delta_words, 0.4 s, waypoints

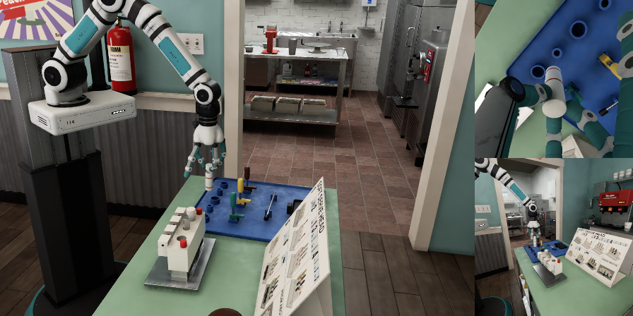R -88 564 1257, 0 100 1, 91 0 -41, 21, tips 0 -17 146, 96 -31 142, 11 15 146, -11 16 146, -94 -31 143. Camera 756, 0 39 92, 100 -1 0

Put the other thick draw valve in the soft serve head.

R left 15 up 35 near 92 cw 12 close 15t500511494i497502502m493490494r507490494l503501501
